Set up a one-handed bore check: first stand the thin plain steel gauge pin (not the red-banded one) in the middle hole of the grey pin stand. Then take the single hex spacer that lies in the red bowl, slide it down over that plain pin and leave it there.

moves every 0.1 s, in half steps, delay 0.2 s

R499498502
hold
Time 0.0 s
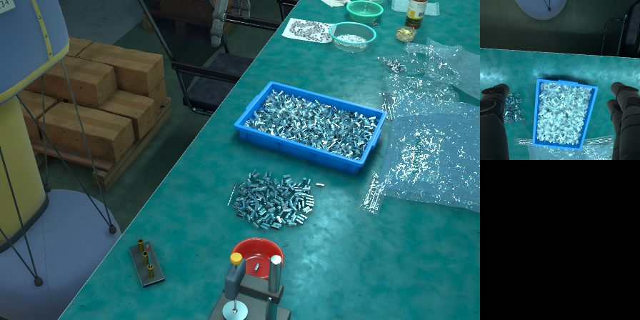C539 R497661594500600500536499593152t500408677i515590678m485590678e435549506

R498498503
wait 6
R498500499t500501500i500499500m500499500
R499510484500508500500t500509500i500491500m500491500
R499524467500518500500t500512500i500488500m500488500
R497536449500528500500t500511500i500489500m500489500
R498542437500534500500t500508499i500490499m500490499e500530448
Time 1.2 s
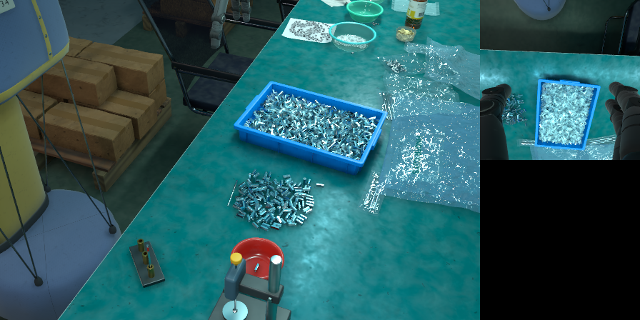C539 R497662591500600500540499592148t500414677i515584679m485584679e435550504

R497546432500536500500t500506500i500489500m500489500e489510456
R497546432498538499500t500506500i500489500m500489500e488508458
R496546433498538499500t500506500i500488500m500488500e493524451
R498546433500538500500t500507500i500489500m500489500e494538442
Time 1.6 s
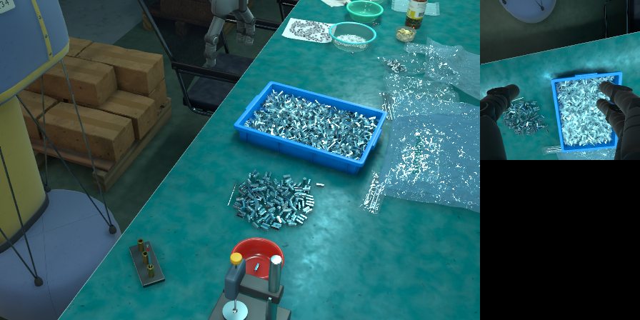C539 R497672577500600500562499579123t500425677i515570678m485570678e434554494

R498548430500538500500t500508500i500489500m500489500e496544443
R498546430500538500500t500508500i500489500m500489500e495544445
R497548432499538502500t500509500i500490500m500490500e494544447
R497548432498540499500t500509500i500495500m500495500e492544448
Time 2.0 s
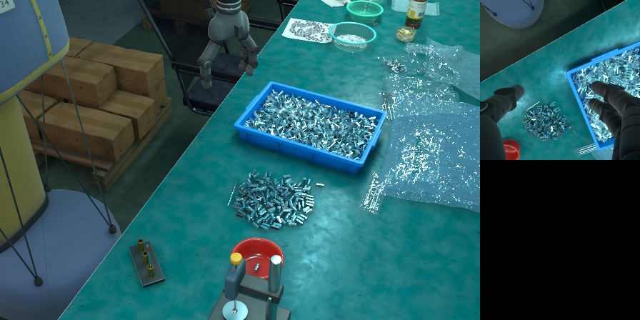C539 R498682562501600500581499558101t500433677i515557678m485557678e432560482

R498548433498540499500t500509500i500496500m500496500e490544449
R498546433500538500500t500509500e488546448
R497546432500538500500t500499500e487544449
R498546430498538499500t500508499i500491499m500491499e484542450
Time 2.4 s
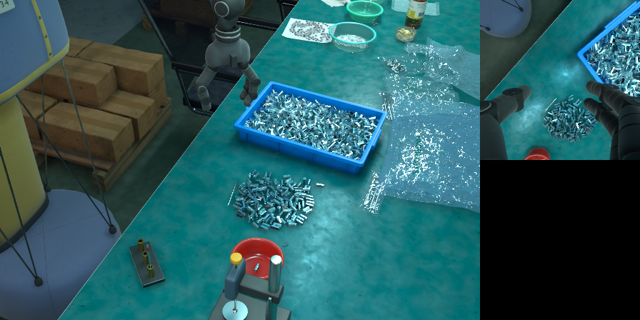C539 R498693547500600500595500532083t500444677i515550678m485550678e430569470

R498548433498538499500t500500499i500499500m500499500e485544455
R497550434500538500500t500510499i500494499m500494499e485544458
R498550437500538500500t500501500i500504500m500504500e485548458
R496556439498536499500e486566454
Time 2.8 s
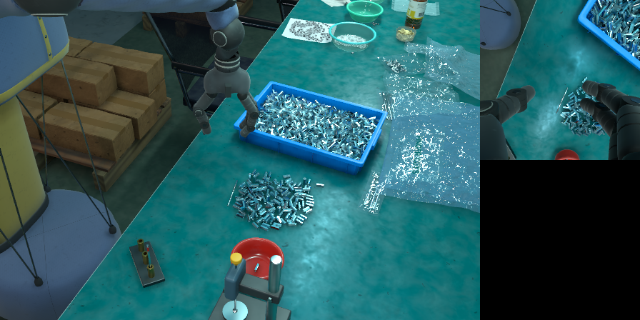C539 R498704532500600500600500504073t500449676i515545678m485545678e427578460

R498562447498530499500e490570461
R497566456500520500500
R498560474500510500500
R500546490498504499500
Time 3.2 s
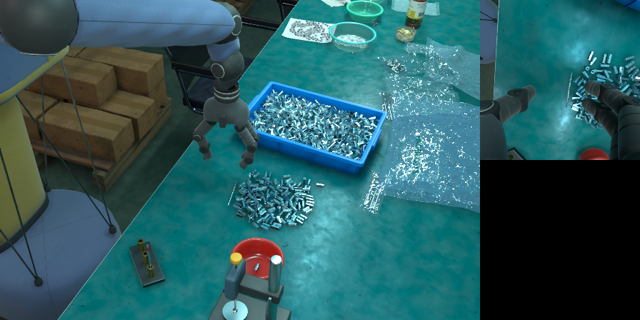C539 R498717519500600500598500480074t500451676i515548678m485548678e424589451

R498526499
hold
hold
hold
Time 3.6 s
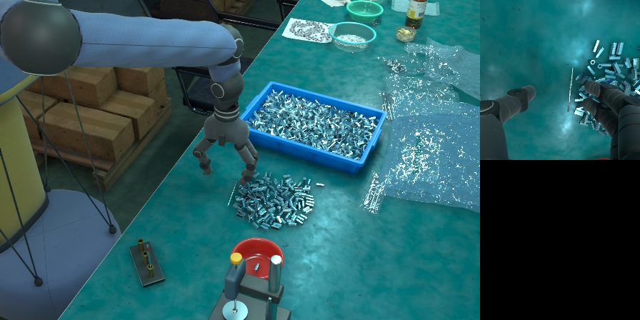C539 R497726516500600500597500477075t500450676i515548678m485548678e424597449

hold
hold
R499496504
R500494507
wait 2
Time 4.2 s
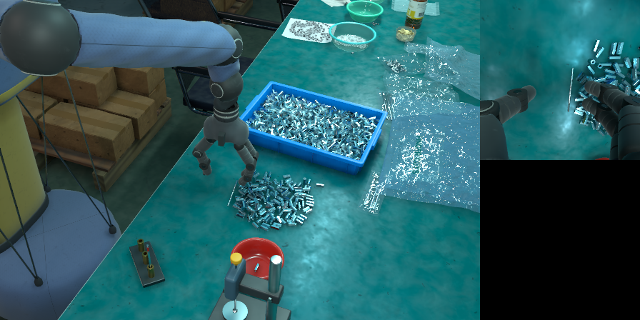C539 R497726516500600500597500477075t500450676i515548678m485548678e424597448

hold
R491502496
R484508491
R478512487
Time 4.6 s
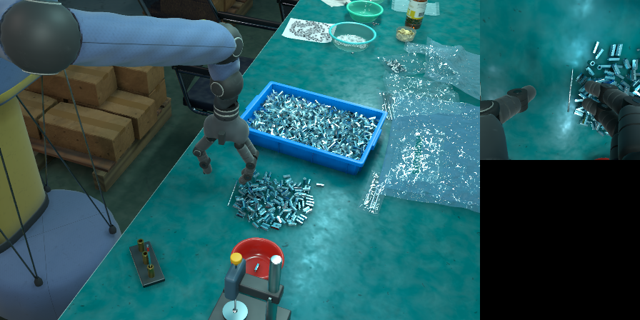C539 R498725517500600500597500477075t500450676i515548678m485548678e424597449

R474516484500502500500e487508484
R476520486
R481520489500502500500
R486522492
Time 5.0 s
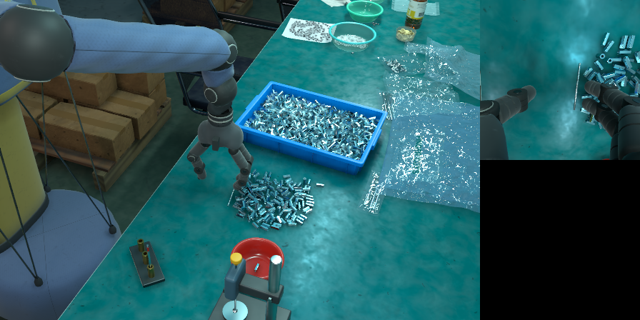C539 R493728513500600500597500476075t500450676i515548678m485548678e421598445

R492518497
R496516502
R498512503
R495506504
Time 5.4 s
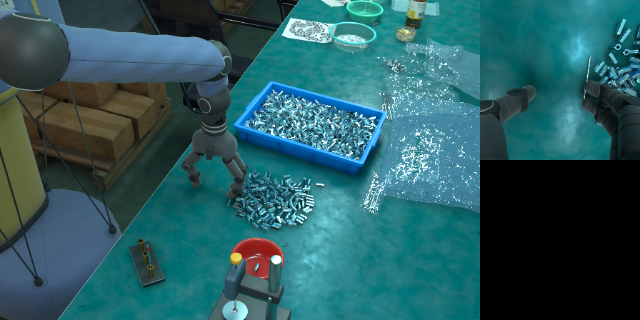C539 R491733511500600500597500476075t500450676i515548678m485548678e420601443

R487504505
R477504508
R469504510
R463504511i500496501m500496501e493502493
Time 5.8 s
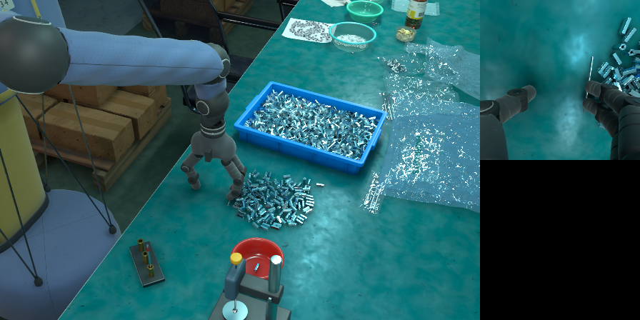C539 R490735512501600500597499475076t500450676i515549678m485550678e420602443

R463502511i500495501
R463500511i500496500
R465500512i500495500m500497500
R466502510
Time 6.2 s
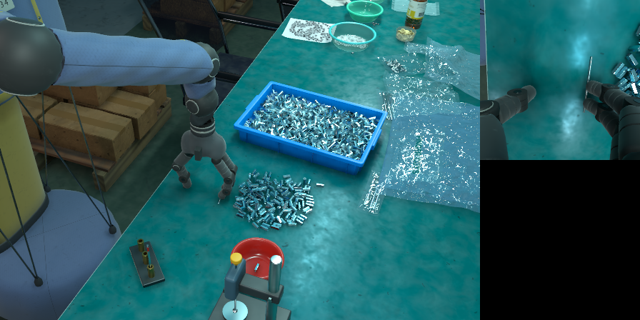C539 R483735513502600500597498475077t500450676i515551678m485550678e418601441

R466500510i500499500
R471498509m500494500
R480496508i500501500
R489488505
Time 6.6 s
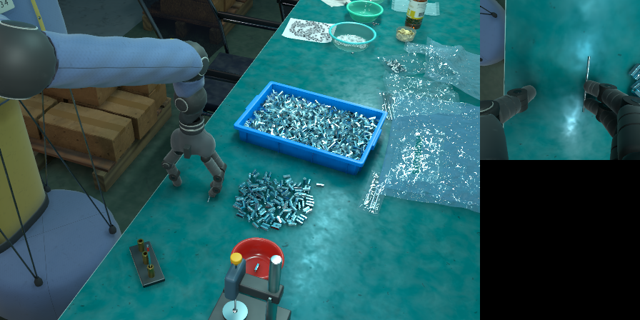C539 R477735515501600500597499476075t500450676i515546678m485550678e416602439

R496482502t500504497i500496494m500495495e497486500
R499480502t500509490i500488482m500489482e499490502
R502484504t500512484i500488483m500490483e498494499
R508488506t500512486i500490489m500491488
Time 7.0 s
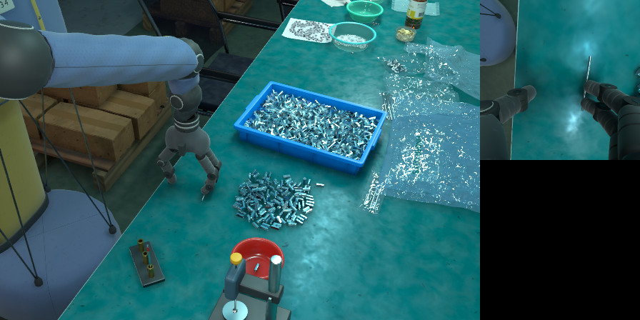C539 R474733515501600500597499475071t500451676i515546677m485544677e415600438

R513490506t500509491i500490496m500490496
R517492507i500490499m500490499
R519496508t500503499i500489500m500489500
R519498508t500504500i500495500m500495500
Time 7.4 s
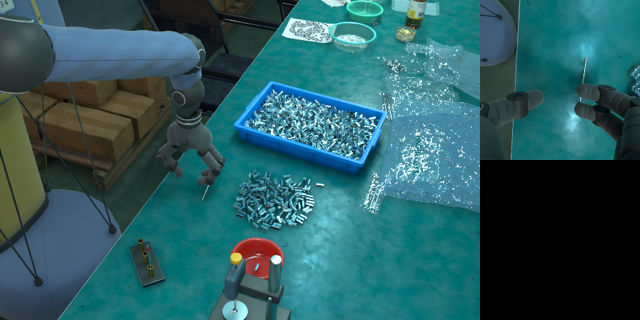C539 R476731516500600500597500476042t500467660i515531661m485531661e415599439

R519498508t500506501i500495500m500495500
R520498509t500506501
R520498509t500504500
R519498508t500504500
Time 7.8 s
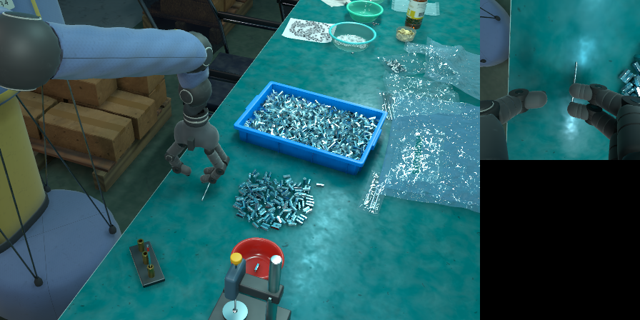C539 R480731517500600500597500476028t500472659i515522660m485522660e418599441

R519498508t500500499
R517498507t500502498i500498499m500498499
R514498508t500501500i500499500m500499500
R513498506t500503499i500498499m500498499
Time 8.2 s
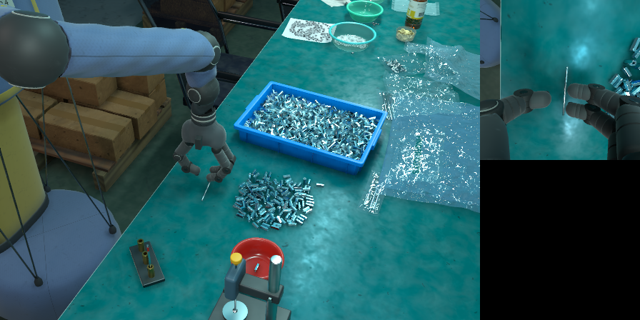C539 R484731519500600500597500475021t500476659i515519660m485520660e420600444

R509498504t500502501i500501500m500501500
R505498503
hold
hold
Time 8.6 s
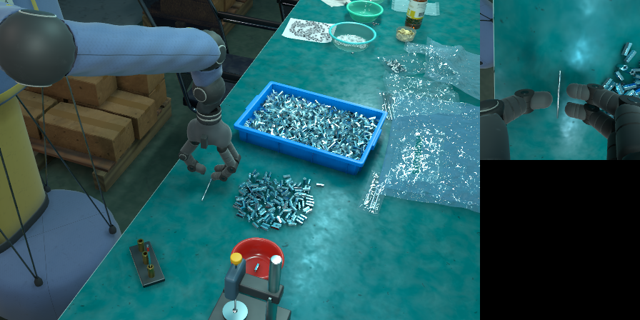C539 R487731520500600500597500476017t500478658i515518659m485518660e422600446

hold
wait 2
R497498500e502498504
hold
hold
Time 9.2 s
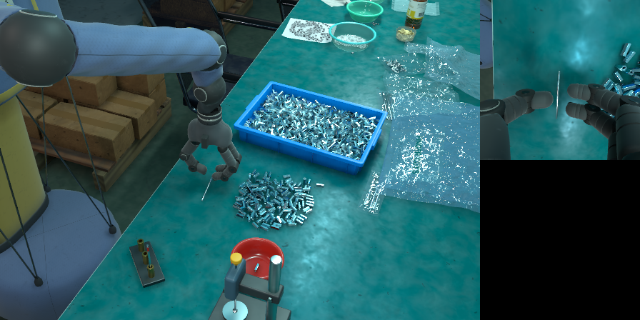C539 R487731520500600500597500476018t500479659i515519660m485519660e422600446

hold
R498506503
R498518503
R498524503500502500500
R498526503
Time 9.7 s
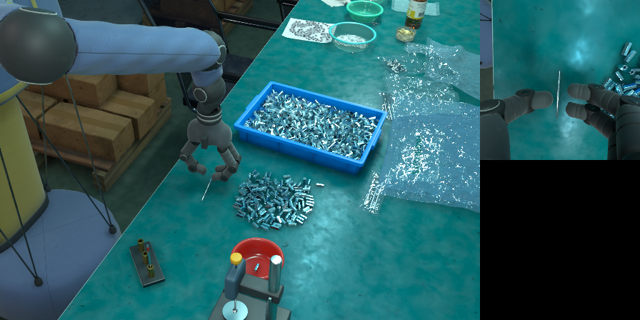C539 R487732520500600500597500476018t500479659i515519660m485519660e422600446

R498522503
R498518503
R499514502
R499510502
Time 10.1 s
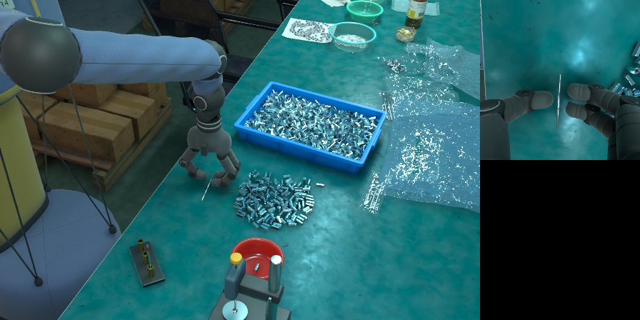C539 R487737520500600500597500475018t500479659i515519660m485519660e423604446

R499504502
hold
Rt500504500i500496500m500496500
Rt500505500
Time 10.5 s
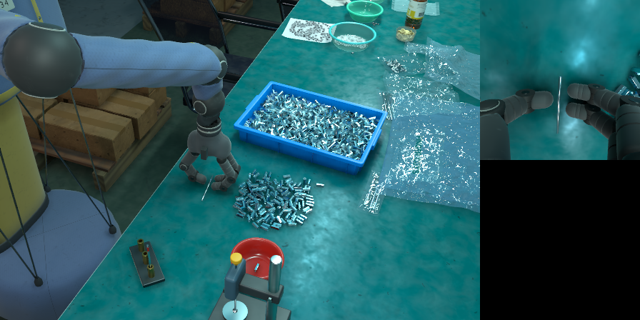C539 R487740520500600500597500475018t500479659i515519660m485519660e424606446

Ri500496500m500495500
Rt500504500i500496500m500495500
Rt500503500i500496500m500495500
Rt500503500i500496500m500495500
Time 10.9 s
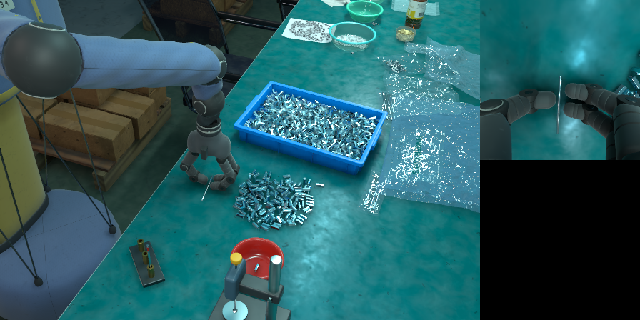C539 R487740520500600500597500475010t500483659i515516660m485515660e423606446

Rt500504500i500496500m500495500
Rt500504500i500496500m500495500
Rt500504500i500496500
Rt500504500i500496500
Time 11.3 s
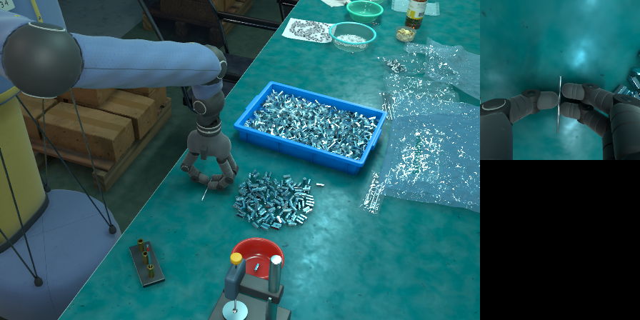C539 R487740520500600500597500475001t500487659i515511660m485510660e423606446

Rt500500499i500499500
Rt500502498i500499499m500498499
R499498502
R499490502t500503499i500498499m500497499
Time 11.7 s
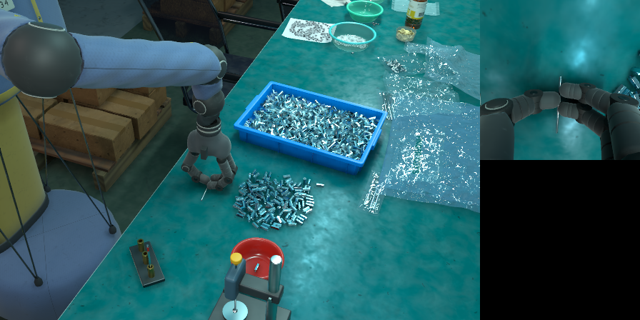C539 R487740520500600500597500475000t500489659i515508660m485508660e423606446

R499484502e500488503
R499478502e499486502
R498478503
R498476503
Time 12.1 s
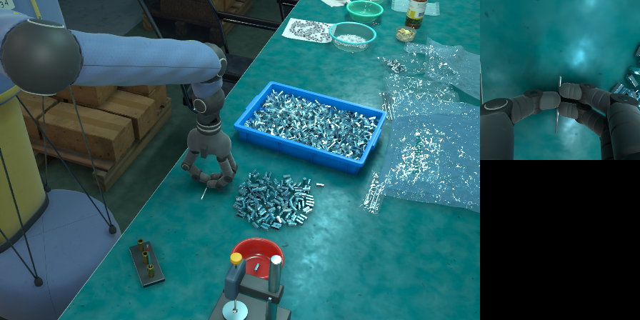C539 R487738520500600500597500475000t500489659i515508660m485508660e423604446

R499476502
R500484503
hold
hold
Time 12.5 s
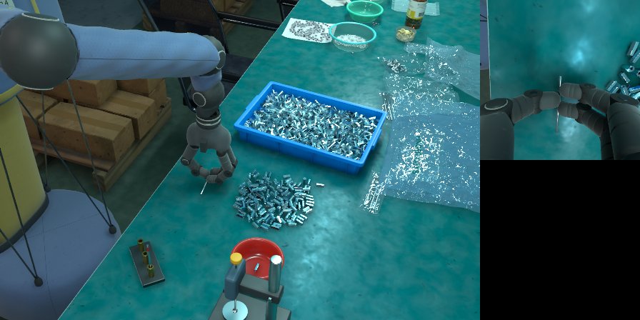C539 R487734520500600500597500475000t500489659i515508660m485508660e422602446

hold
R495478497501504496500
R491460489504508491500
R485456480507514483500
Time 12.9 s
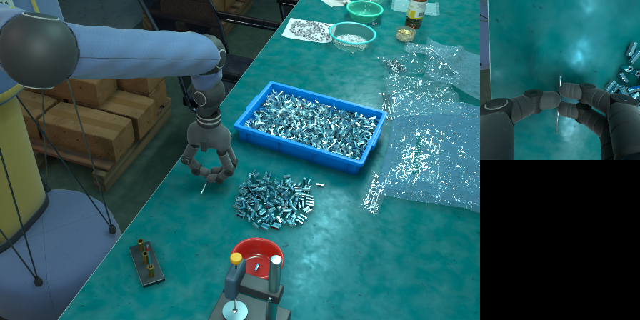C539 R487733520500600500597500474000t500489659i515508660m485508660e422601446

R479464471511518478500e420498426
R477470467514522473500e404506418
R478472465514522473500
R477476467514522473500
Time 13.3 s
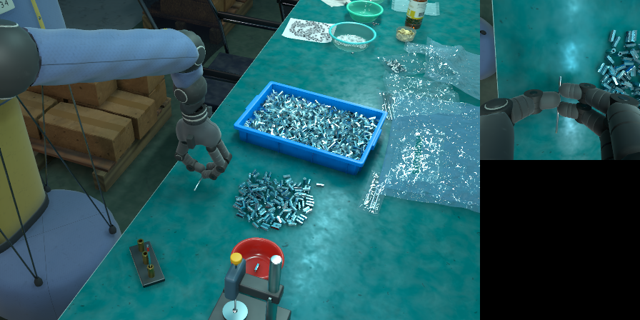C539 R484725514514599505592489464000t500489659i515508660m485508660e411599435

R479478468513522475500e390568420
R479480468511520474500e385604424
R477484467511520474500
R475484463511522474500e378598441
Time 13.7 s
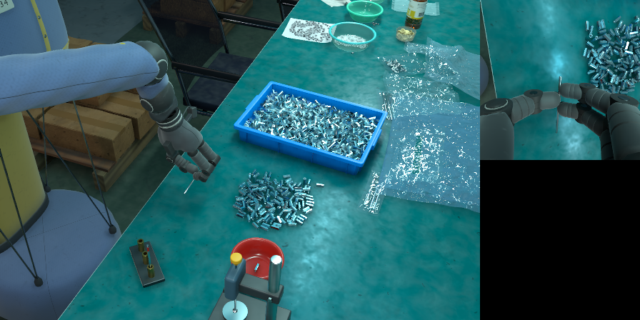C539 R480720507534593511582476447000t500489659i515508660m485508660e390605418

R476480464512522472500
R474484460513524470500
R476482461513524470500
R475484463513522470500
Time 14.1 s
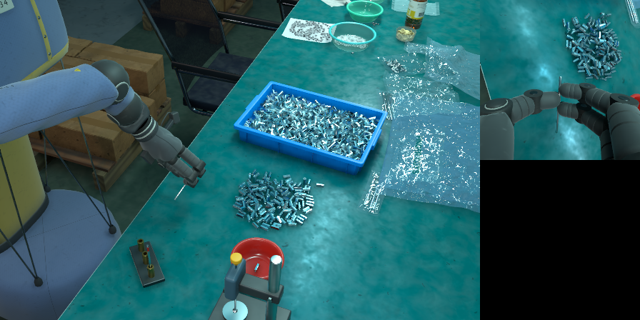C539 R476717498553584512567467433000t500489659i515508660m485508660e366624406

R476482464513522470500
R475482463513522470500
R476484464513522470500
R476484464513524470500
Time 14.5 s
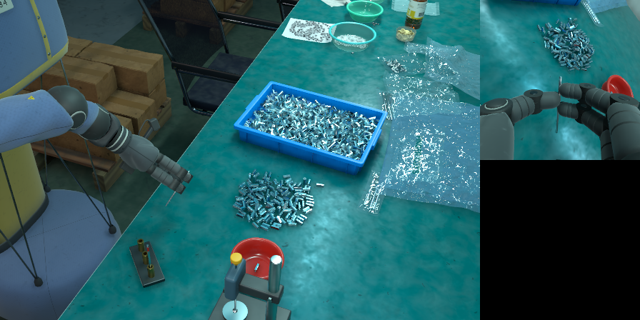C539 R472713490570570509547463420000t500489659i515508660m485508660e342631400

R476482464515524469500
R476482464515522469500
R478482462512522469500
R479482463512522469500e439522506
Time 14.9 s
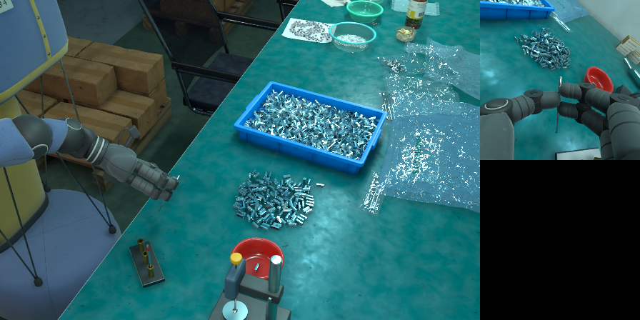C539 R467709481584554501524465410000t500489659i515508660m485507660e320637399

R479482463513524468500
R478482462513524468500
R478484462512524469500
R480486462510524468500
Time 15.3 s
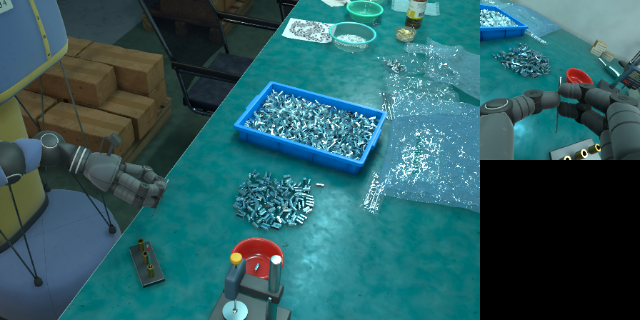C539 R463705472593537491502471404000t500489659i515508660m485507660e308642400

R480486462510524468500
R480488462512526469500
R480486462512526469500
R484490464509524470500m500497498
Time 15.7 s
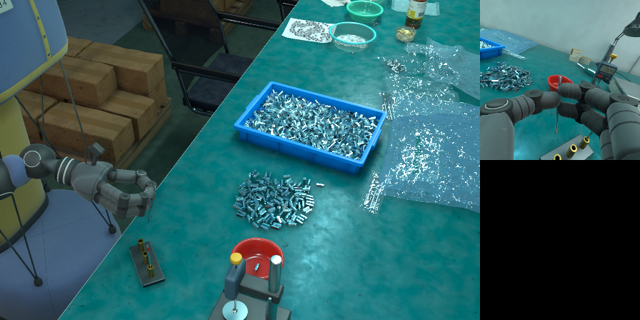C539 R458702463596519478482482403000t500489659i515508660m485507660e306650402

R484492464510524472500
R490502469508520479500e517560517
R498514472503512485500e505542513
R499516480500508493500
